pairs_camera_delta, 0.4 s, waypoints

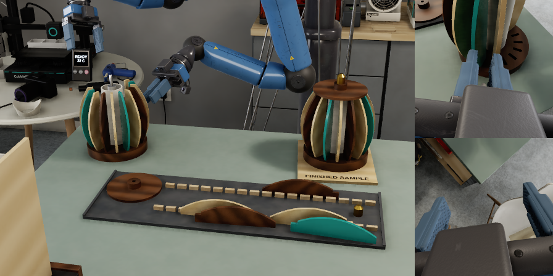R -365 -273 1786, 16 98 -10, -66 3 -75, 94. L -158 -115 1668, -54 68 -49, -74 -13 65, 17. Base. Camera 1593, -2 -90 -43

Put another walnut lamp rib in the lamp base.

R: position x=+0 y=+0 z=+0 | L: position x=+27 y=+7 z=-28 rotation rx=+6.2 ry=+8.0 rz=-19.9 | base forward=+0 left=+0 turn_left=+0.0
